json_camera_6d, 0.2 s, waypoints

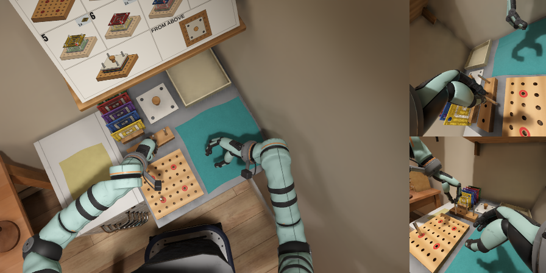R 25 65 1023, -54 52 66, -56 -81 18, 30, tips 13 18 105, 18 60 105, 4 61 105. L -161 50 1043, -1 22 97, -24 95 -22, 0, tips 13 -34 105, 21 -46 106, 5 -42 105. Base. Camera 1147, 1 -22 -97
{"right": {"position": [0.025, 0.065, 1.023], "rotation": [-0.628, 0.276, -0.728, -0.560, -0.809, 0.176], "gripper": 0.030, "thumb": [0.013, 0.018, 0.105], "index": [0.018, 0.060, 0.105], "middle": [0.004, 0.061, 0.105]}, "left": {"position": [-0.161, 0.050, 1.043], "rotation": [0.971, 0.233, -0.047, -0.238, 0.947, -0.218], "gripper": 0.000, "thumb": [0.013, -0.034, 0.105], "index": [0.021, -0.046, 0.106], "middle": [0.005, -0.042, 0.105]}, "base": [0.000, 0.000, 0.000]}

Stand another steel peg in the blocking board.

{"right": {"position": [0.025, 0.065, 1.023], "rotation": [-0.637, 0.272, -0.721, -0.551, -0.814, 0.180], "gripper": 0.030, "thumb": [0.013, 0.018, 0.105], "index": [0.018, 0.061, 0.105], "middle": [0.004, 0.060, 0.105]}, "left": {"position": [-0.092, 0.121, 1.030], "rotation": [0.969, 0.242, -0.045, -0.246, 0.943, -0.224], "gripper": 0.000, "thumb": [0.013, -0.039, 0.103], "index": [0.019, -0.041, 0.105], "middle": [0.005, -0.042, 0.104]}, "base": [0.000, 0.000, -0.001]}
